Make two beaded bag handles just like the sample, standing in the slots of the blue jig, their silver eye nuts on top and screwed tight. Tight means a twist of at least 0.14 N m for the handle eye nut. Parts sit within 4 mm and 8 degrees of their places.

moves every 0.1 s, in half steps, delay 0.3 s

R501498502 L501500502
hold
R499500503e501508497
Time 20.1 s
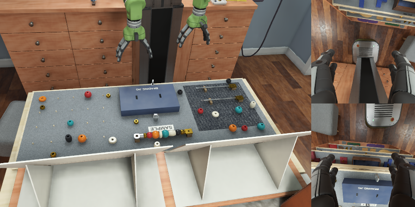C546 R482663485500600500596500529126t518426647i518574647m482574647r482426647e478626558 L554663522500600500404500471126t518574647i518426647m482426647r482574647e574621593

Re500512496 Le500500500
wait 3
B501497499
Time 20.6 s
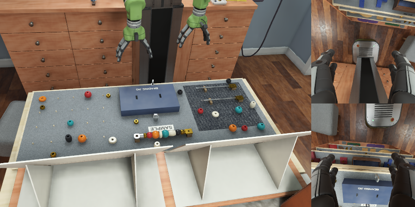C546 R482663486500600500596500529126t518426647i518574647m482574647r482426647e478628557 L554663522500600500404500471126t518574647i518426647m482426647r482574647e574621593

B505488496
B511476492
B516464488
L488500491 B520454485
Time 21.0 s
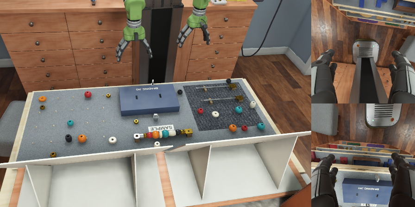C546 R482663485500600500596500528126t518426647i518574647m482574647r482426647e477628556 L554663522500600500404500472126t518574647i518426647m482426647r482574647e572621592

B523447482
B525444481
B524445481
B522449483
